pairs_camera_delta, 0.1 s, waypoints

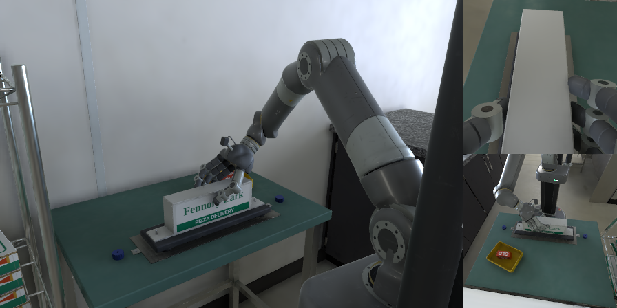R -60 118 1111, -61 76 -19, -59 -28 76, 52, tips 0 -40 176, 30 36 178, 0 36 178, -30 36 178. Camera 591, 1 -94 -33

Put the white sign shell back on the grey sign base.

position x=+0 y=+0 z=+0 rotation rx=-0.1 ry=+0.2 rz=+0.0 grip=-14 thumb thumb_x=+0 thumb_y=+10 thumb_z=+1 index index_x=+0 index_y=+4 index_z=+2 middle middle_x=+0 middle_y=-1 middle_z=+2 ring ring_x=+0 ring_y=+4 ring_z=+2
